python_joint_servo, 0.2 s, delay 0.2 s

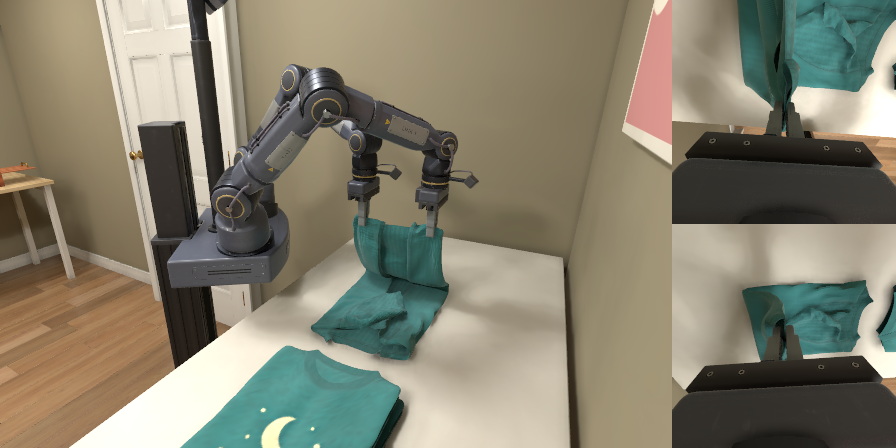R joints 13 40 19 77 -35 69 51, 552 -261 229, 0 0 -100, -58 -82 0, 6. L joints -51 53 -5 80 -10 62 19, 393 -153 228, 0 1 -100, -58 -82 0, 5. Torso joints 585. Base. Camera 208 -1133 580, 10 93 -34, 99 -11 -1
right.servo_j([0.225, 0.692, 0.327, 1.347, -0.604, 1.210, 0.892])
right.gripper.move(0.006)
left.servo_j([-0.896, 0.933, -0.092, 1.396, -0.181, 1.088, 0.324])
left.gripper.move(0.005)
torso.move(0.585)
base.move(0.000, 0.000, 0.000)

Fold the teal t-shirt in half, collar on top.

right.servo_j([0.221, 0.698, 0.327, 1.341, -0.604, 1.212, 0.894])
right.gripper.move(0.007)
left.servo_j([-0.891, 0.931, -0.092, 1.399, -0.181, 1.087, 0.319])
base.move(-0.036, -0.052, 0.000)
